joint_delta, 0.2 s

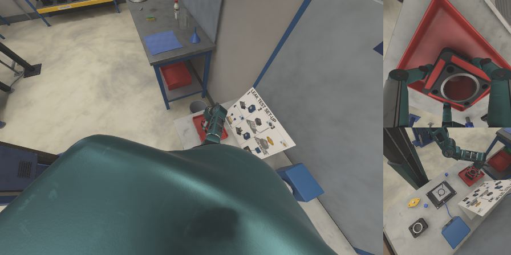R joints -14 23 59 32 -58 123, 524 158 62, -2 -2 -100, -51 -86 3, 95, tips 0 -39 151, 56 32 153, -55 32 153. Torso joints 810. Base. Camera 86 34 903, 36 23 -90, 53 -85 0

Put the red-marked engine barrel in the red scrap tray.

R497504485495509499485t500519494i450471487m550473488 B500500500
